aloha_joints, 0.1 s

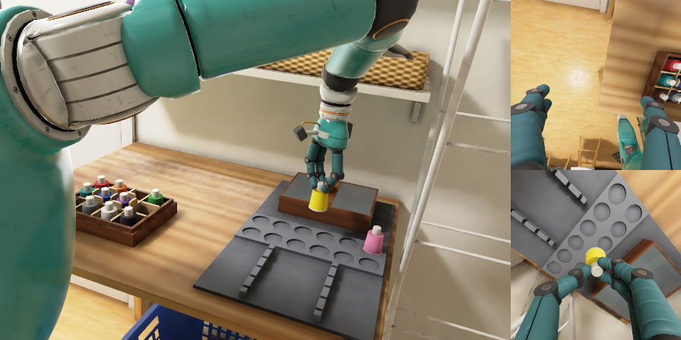R joints 113 81 -122 85 115 -60 -26, 506 -436 148, 2 2 -100, 76 65 3, 7, tips 0 -14 145, 12 10 146, -12 10 146. L joints 119 86 -110 111 -75 71 -48, 441 327 209, 0 0 -100, 0 -100 0, 126, tips 0 75 145, 12 -74 147, -12 -74 147. Torso joints 459. Base. Camera -318 -494 498, 90 22 -38, 27 -96 8
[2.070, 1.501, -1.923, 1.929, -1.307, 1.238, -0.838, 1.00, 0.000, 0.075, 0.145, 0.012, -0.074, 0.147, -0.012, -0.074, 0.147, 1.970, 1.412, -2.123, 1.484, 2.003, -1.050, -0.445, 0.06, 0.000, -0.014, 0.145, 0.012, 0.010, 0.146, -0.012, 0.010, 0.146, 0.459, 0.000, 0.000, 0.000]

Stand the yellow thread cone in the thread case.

[2.070, 1.502, -1.923, 1.930, -1.308, 1.238, -0.838, 1.00, 0.000, 0.075, 0.145, 0.012, -0.074, 0.147, -0.012, -0.074, 0.147, 2.005, 1.365, -2.116, 1.600, 1.955, -1.027, -0.272, 0.00, 0.000, -0.006, 0.141, 0.012, 0.005, 0.144, -0.012, 0.005, 0.144, 0.459, 0.000, 0.000, 0.000]
